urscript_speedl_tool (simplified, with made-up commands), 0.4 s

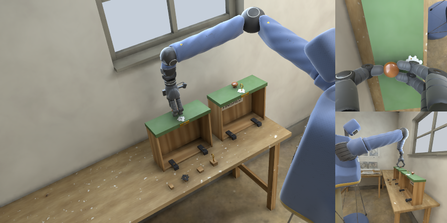R -103 970 1390, 0 100 0, 31 0 -95, 26, tips 0 -27 158, 15 22 160, -15 21 160. Base. Camera 1268, -8 57 82, 99 15 0

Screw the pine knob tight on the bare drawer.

speedl(in_tool([0.000, 0.001, 0.000, 0.00, 0.01, 1.88]), a=5)
rq_move(236)
set_thumb([0.000, 0.000, 0.000])
set_index([0.000, 0.000, 0.000])
set_middle([0.000, 0.000, 0.000])
set_base([0.000, 0.000, 0.000])
